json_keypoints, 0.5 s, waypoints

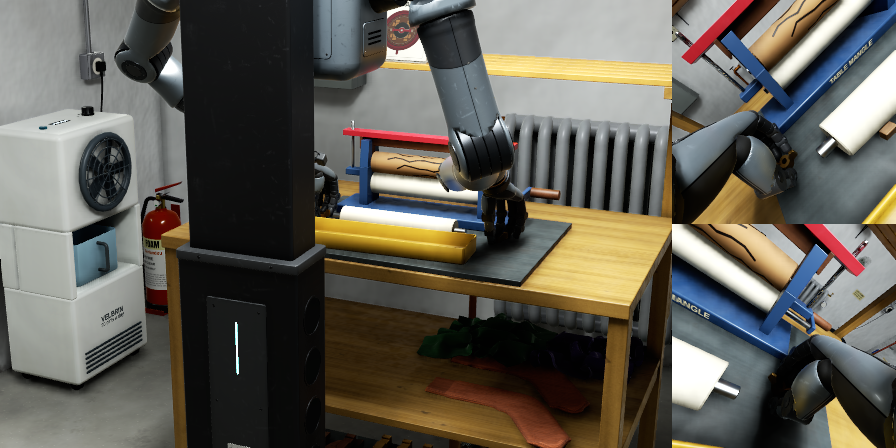R 521 -238 31, 5 1 -100, 98 -21 4, 33, tips 17 22 123, 26 71 125, 6 71 125, -15 71 121. L 534 167 29, 1 2 -100, -98 20 -1, 23, tips 18 -29 122, 25 -68 124, 6 -69 124, -15 -71 121. Base. Camera -1504 -742 673, 88 38 -29, 39 -92 0
{"right": {"points": [515.1, -239.2, 151.2, 495.1, -232.6, 30.2, 546.4, -243.7, 32.5], "thumb": [17.1, 21.9, 123.4], "index": [25.7, 70.8, 124.7], "middle": [5.6, 71.1, 124.8], "ring": [-14.7, 71.1, 121.2]}, "left": {"points": [532.1, 164.7, 149.1, 512.5, 171.0, 28.9, 554.6, 162.6, 29.3], "thumb": [17.6, -28.8, 121.9], "index": [25.4, -67.7, 123.7], "middle": [5.6, -68.9, 123.7], "ring": [-14.7, -70.9, 121.1]}, "base": [0.0, 0.0, 0.000]}

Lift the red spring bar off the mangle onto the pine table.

{"right": {"points": [515.5, -240.3, 198.6, 494.3, -233.4, 77.6, 547.9, -245.1, 80.0], "thumb": [17.2, 21.2, 123.2], "index": [25.7, 72.7, 124.7], "middle": [5.6, 72.7, 124.8], "ring": [-14.7, 72.7, 121.2]}, "left": {"points": [545.9, 138.9, 274.0, 515.5, 144.4, 153.7, 578.9, 135.4, 154.4], "thumb": [16.6, -16.3, 123.8], "index": [26.2, -76.8, 124.7], "middle": [5.6, -77.4, 124.7], "ring": [-14.8, -76.8, 121.2]}}
